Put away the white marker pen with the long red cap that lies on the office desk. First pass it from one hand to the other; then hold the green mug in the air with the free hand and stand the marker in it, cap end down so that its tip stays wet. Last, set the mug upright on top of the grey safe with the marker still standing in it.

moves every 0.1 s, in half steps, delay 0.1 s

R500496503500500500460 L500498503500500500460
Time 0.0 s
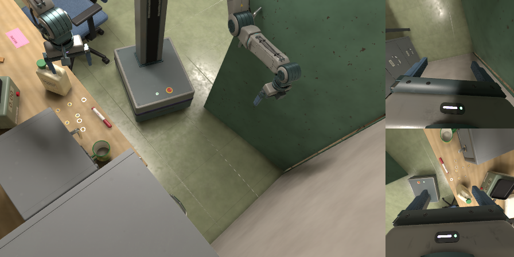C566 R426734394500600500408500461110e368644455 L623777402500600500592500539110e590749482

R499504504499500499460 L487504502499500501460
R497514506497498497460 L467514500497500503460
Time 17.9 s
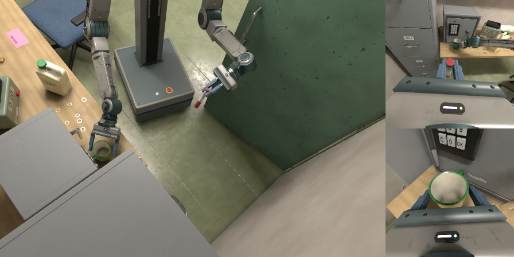C566 R445833347484553417402500519094e430778477 L550768399424539448444500583015e560773507

hold
hold
hold
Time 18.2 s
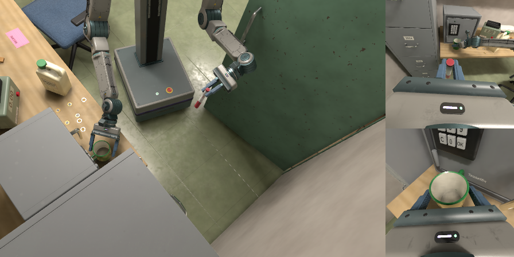C566 R445833347484553417402500519093e430778477 L550768399424539448444500583015e560773507

hold
hold
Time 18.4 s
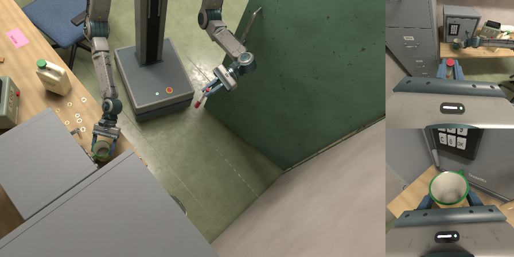C566 R445833347484553417402500519074e430778477 L550768399424539448444500583015e560773507

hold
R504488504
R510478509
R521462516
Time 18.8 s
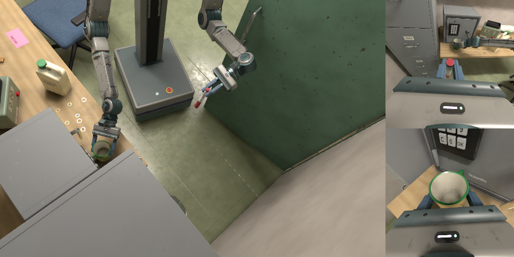C566 R445833347484553417402500519074e430778477 L550768399424539448444500583015e560773507

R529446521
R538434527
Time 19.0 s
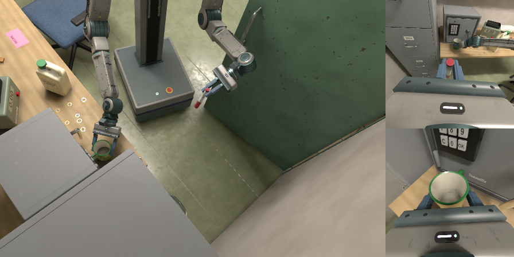C566 R446831348484553417402500519074e430778478 L550768398424539448444500583015e560773507

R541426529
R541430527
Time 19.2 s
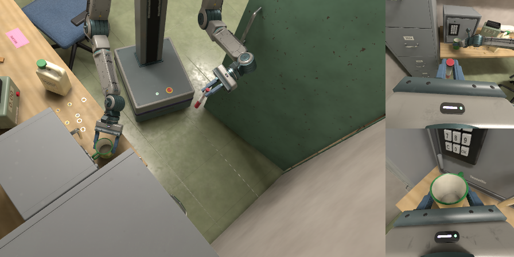C566 R449827350484553417402500519075e430779480 L550768399424539448444500583015e560773507

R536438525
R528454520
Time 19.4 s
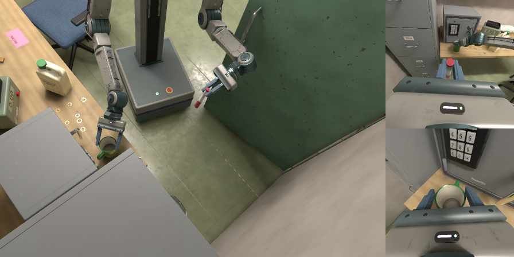C566 R452821352484553417402500519075e431779482 L550768399424539448444500583015e560773507

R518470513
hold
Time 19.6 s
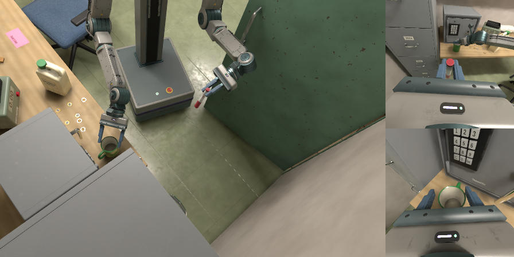C566 R455817354484553417402500519075e432780484 L550768399424539448444500583015e560773507

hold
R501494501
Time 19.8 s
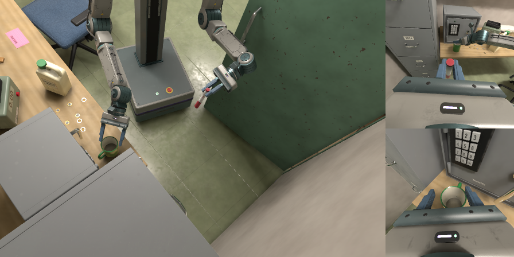C566 R455816354484553417402500519075e432780484 L550768399424539448444500583015e560773507

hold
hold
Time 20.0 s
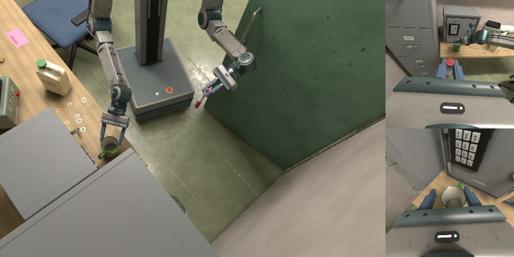C566 R456816354484553417402500519063e432780484 L550768399424539448444500583015e560773507

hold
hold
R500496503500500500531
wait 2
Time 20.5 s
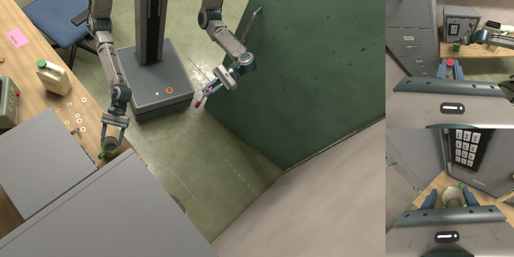C566 R456815354484553417402500519063e432780484 L550768399424539448444500583015e560773507

hold
hold
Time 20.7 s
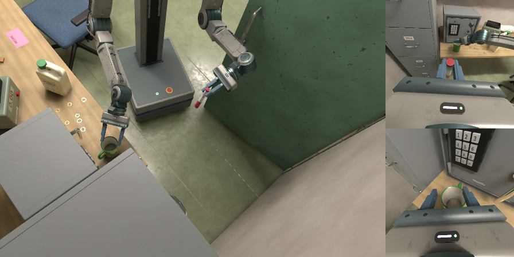C566 R456815354484553417402500519065e432780484 L550768399424539448444500583015e560773507

hold
hold
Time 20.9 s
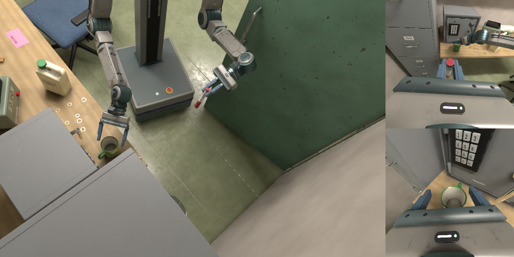C566 R456815354484553417402500519094e432780484 L550768399424539448444500583015e560773507

R497508500
R492524500
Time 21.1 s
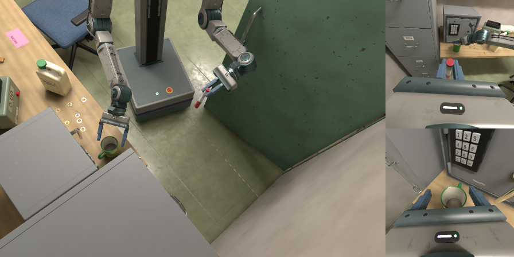C566 R456815354484553417402500519094e432780484 L550768399424539448444500583015e560773507

R489544500
R487560499
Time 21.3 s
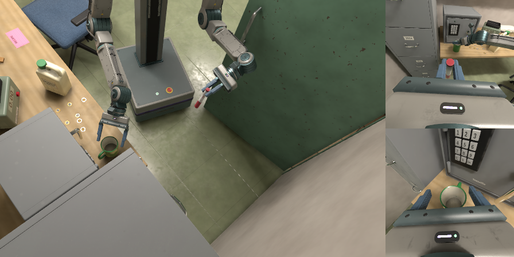C566 R455818354483553417402500519094e432780484 L550768399424539448444500583015e560773507

R490564499
R493562499
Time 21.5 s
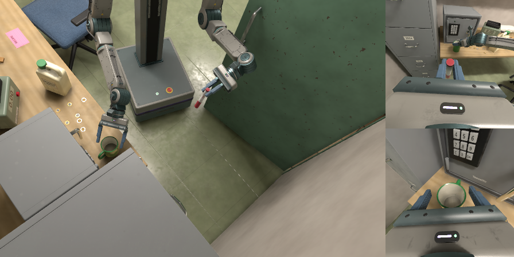C566 R454822354484553417402500519094e432780484 L550768399424539448444500583015e560773507

R497554500
R500544500
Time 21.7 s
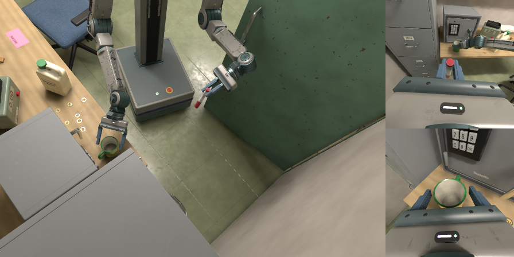C566 R453827353484553417402500519094e433780483 L550768399424539448444500583015e560773507

R500530500
hold
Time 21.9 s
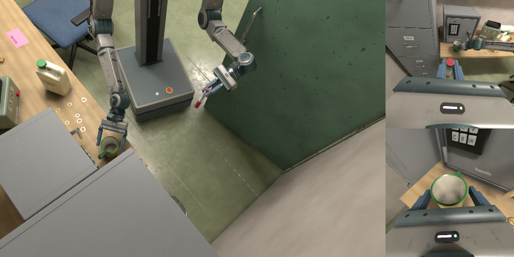C566 R453831353484553417402500519094e434780483 L550768399424539448444500583015e560773507

hold
hold
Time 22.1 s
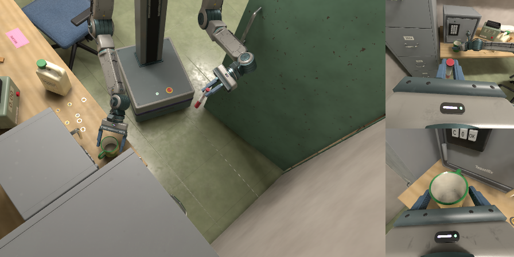C566 R453833353484553417402500519094e435780482 L550768399424539448444500583015e560773507

hold
R500498503500500500469
hold
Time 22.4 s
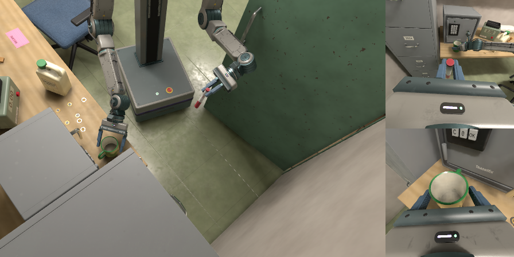C566 R453833353484553417402500519094e435780482 L550768399424539448444500583015e560773507

hold
hold
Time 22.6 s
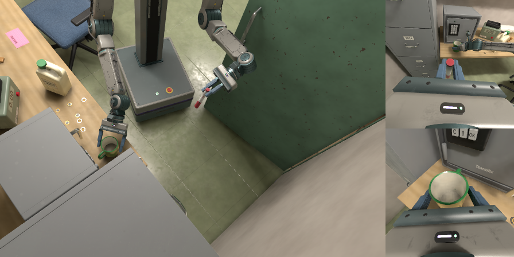C566 R453833353484553417402500519079e435780482 L550768399424539448444500583015e560773507

hold
R501496501
hold
R503484503
R506466503
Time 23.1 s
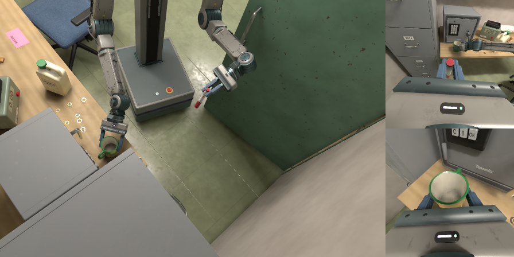C566 R453833353484553417402500519073e435780482 L550768399424539448444500583015e560773507

R510442504
R513420504
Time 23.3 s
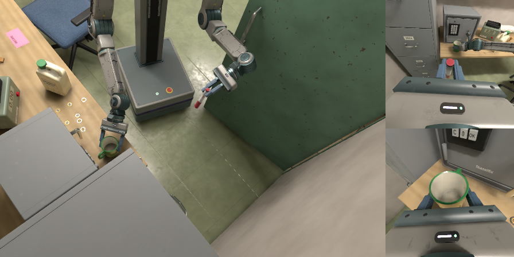C566 R453832353484554417402500519073e434780482 L550768399424539448444500583015e560773507

R516412506
R514416505
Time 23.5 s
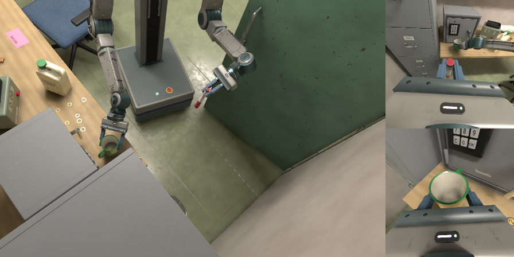C566 R454827353484554417402500519073e434780483 L550768398424539448444500583015e560773507

R512434505
hold
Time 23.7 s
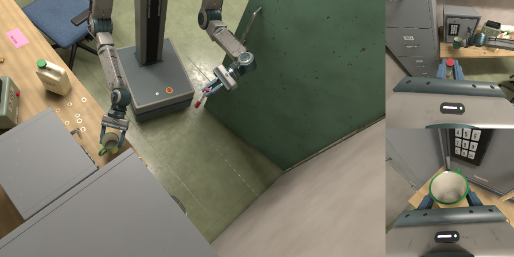C566 R455820354484554417402500519073e433780484 L550768399424539448444500583015e560773507

R503478503
hold
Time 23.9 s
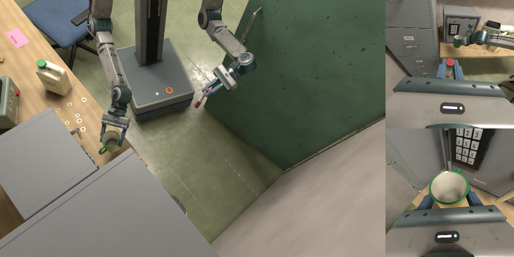C566 R456816354484554417402500519073e433780484 L550768399424539448444500583015e560773507

hold
hold
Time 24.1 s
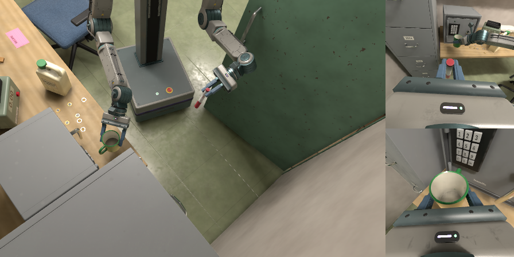C566 R456816354484554417402500519073e433780484 L550768399424539448444500583015e560773507

R514494508497494500500
R530492511497488500500
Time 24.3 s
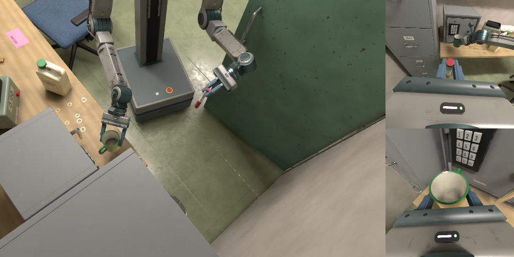C566 R456816354484553417402500519073e433780484 L550768399424539448444500583015e560773507

R550492519497478500500
R568490524497472500500
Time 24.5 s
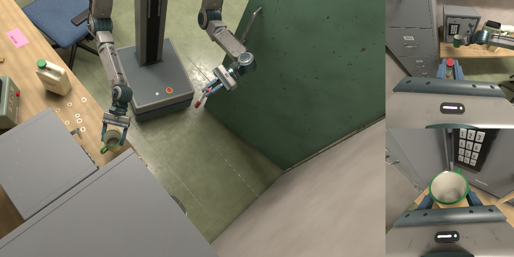C566 R458816354486553416401500516073e433780485 L550768399424539448444500583015e560773507

R588490532500464500500
R604490538500458500500
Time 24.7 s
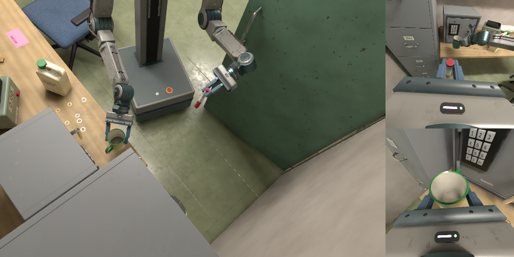C566 R463815356493553415400500509073e434781487 L550768399424539448444500583015e560773507

R618488543500454500500
R625488547500452500500
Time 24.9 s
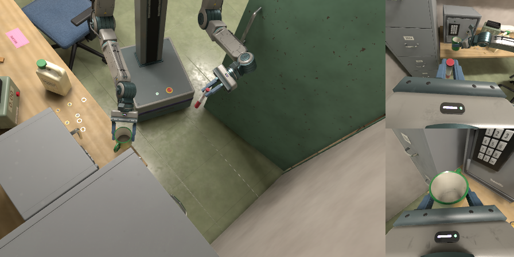C566 R471815359502553415400500497073e435781489 L550768399424539448444500583015e560773507

R630488551499450499500
R633490554499450499500
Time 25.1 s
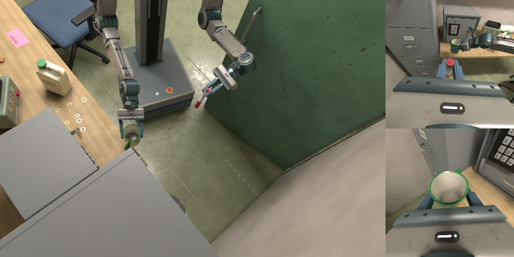C566 R481814362513553416401500485073e438782492 L550768399424539448444500583015e560773507

R633492557499448499500
R634492558499448499500
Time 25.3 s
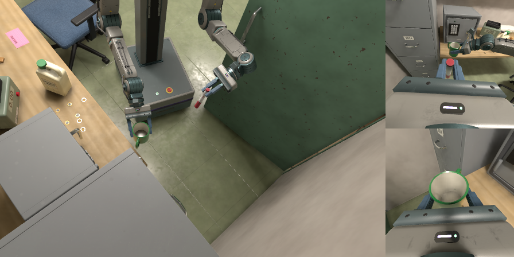C566 R491814366524553419404500472073e442783494 L550768399424539448444500583015e560773507

R633496559499448499500
R633496559499448499500
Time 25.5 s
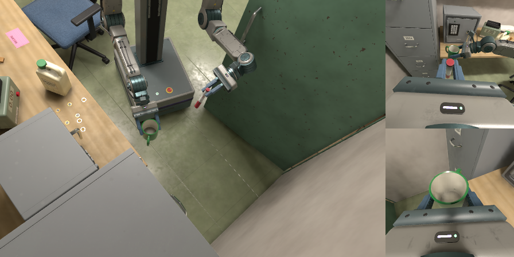C566 R501814371535553423409500459073e445783496 L550768399424539448444500583015e560773507

R631498561500448500500
R630498562500448500500
